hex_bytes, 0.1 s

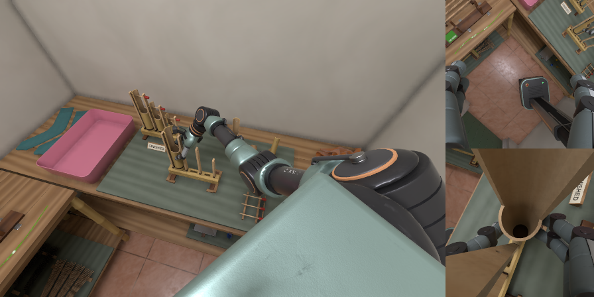R -195 692 524, -60 79 -10, -16 0 99, 34, tips 0 -27 145, 12 26 147, -12 24 147. L -518 157 -56, -9 90 43, 87 -14 47, 126, tips 0 75 145, 12 -74 147, -12 -74 147. Base. Head -38 52. Camera 877, 0 78 62, 100 0 0

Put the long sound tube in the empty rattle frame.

7F880580D8027F0802D89800800800800800800800800800800800800800800800000800800800800800800800800800800800800800800
